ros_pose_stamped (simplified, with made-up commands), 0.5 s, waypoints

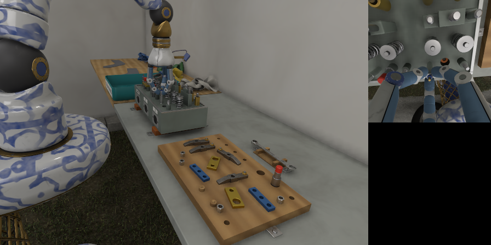R 439 168 122, 1 1 -100, -60 -80 -1, 7, tips 0 -11 146, 10 6 146, -10 6 147. Base. Camera 163 -577 354, 41 82 -41, 90 -43 4
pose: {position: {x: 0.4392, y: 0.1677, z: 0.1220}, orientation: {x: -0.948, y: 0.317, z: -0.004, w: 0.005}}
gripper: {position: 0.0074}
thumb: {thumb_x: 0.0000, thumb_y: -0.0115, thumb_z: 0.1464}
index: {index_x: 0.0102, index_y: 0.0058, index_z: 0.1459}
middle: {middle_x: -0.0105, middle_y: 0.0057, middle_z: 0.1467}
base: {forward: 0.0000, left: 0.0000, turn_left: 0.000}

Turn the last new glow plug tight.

pose: {position: {x: 0.4385, y: 0.1668, z: 0.1230}, orientation: {x: -0.989, y: 0.146, z: -0.006, w: 0.003}}
gripper: {position: 0.0106}
thumb: {thumb_x: 0.0000, thumb_y: -0.0127, thumb_z: 0.1466}
index: {index_x: 0.0112, index_y: 0.0062, index_z: 0.1460}
middle: {middle_x: -0.0117, middle_y: 0.0061, middle_z: 0.1468}
base: {forward: -0.0001, left: 0.0001, turn_left: 0.000}
